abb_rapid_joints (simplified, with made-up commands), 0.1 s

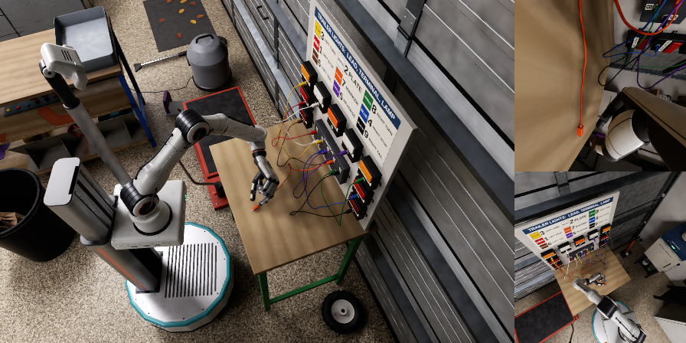R joints -36 49 93 -86 107 43, 513 90 57, -50 -71 -50, 82 -58 0, 9, tips 21 45 177, 22 89 178, 9 62 105, -14 57 94, -30 56 84. Torso joints 578. Base. Camera 557 -707 1564, -2 53 -85, 100 -5 -5
MoveAbsJ [-36.0,49.3,93.0,-86.4,106.9,43.2], v10, fine, tool0;
g_MoveTo 9.0;
Set_thumb [21.3,44.9,176.9];
Set_index [22.1,88.6,178.0];
Set_middle [9.0,61.7,105.4];
Set_ring [-14.1,56.9,94.0];
Set_little [-30.2,55.8,84.5];
Set_torso [578.1];
Set_base [0.0,0.0,0.0];

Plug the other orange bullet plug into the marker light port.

MoveAbsJ [-36.0,49.5,93.1,-86.2,106.3,43.7], v10, fine, tool0;
g_MoveTo 9.2;
Set_thumb [21.2,45.0,176.9];
Set_index [21.5,88.3,178.3];
Set_middle [8.9,61.7,105.5];
Set_ring [-14.1,57.4,93.7];
Set_little [-30.6,55.9,84.0];
Set_base [-0.1,0.0,0.0];
